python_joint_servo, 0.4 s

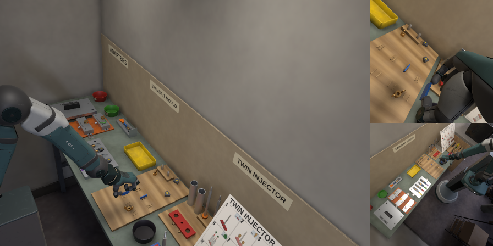R joints 91 15 136 -9 -1, 69 -444 149, -1 -1 -100, 0 -100 1, 17, tips 17 24 107, 18 68 108, 7 44 65. Torso joints 628. Base. Camera -663 -84 1069, 63 -53 -57, -57 -81 12
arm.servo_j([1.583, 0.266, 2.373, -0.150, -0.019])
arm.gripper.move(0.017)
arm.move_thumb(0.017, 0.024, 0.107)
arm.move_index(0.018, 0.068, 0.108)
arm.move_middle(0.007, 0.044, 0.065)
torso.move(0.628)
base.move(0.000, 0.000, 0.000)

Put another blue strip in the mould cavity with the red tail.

arm.gripper.move(0.002)
arm.move_thumb(0.017, 0.027, 0.106)
arm.move_index(0.018, 0.063, 0.107)
base.move(0.125, 0.000, 0.001)
